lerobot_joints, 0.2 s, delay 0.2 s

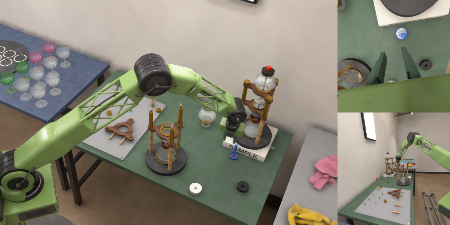R joints 3 51 80 11 44 -60, 1027 -22 131, 10 13 -99, 76 -65 -1, 38. Torso joints 571. Base. Camera 278 -1131 1556, 26 67 -69, 95 -32 4
{"j1.pos": 3.2, "j2.pos": 51.4, "j3.pos": 79.9, "j4.pos": 11.1, "j5.pos": 44.0, "j6.pos": -60.5, "grip.pos": 36, "t1.pos": 571.2, "forward.pos": 0.0, "left.pos": 0.0, "turn_left.pos": 0.0}

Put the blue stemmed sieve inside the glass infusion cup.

{"j1.pos": 3.4, "j2.pos": 56.3, "j3.pos": 73.0, "j4.pos": 12.6, "j5.pos": 44.7, "j6.pos": -60.0, "grip.pos": 36, "t1.pos": 571.4, "forward.pos": 0.0, "left.pos": -0.1, "turn_left.pos": 0.0}
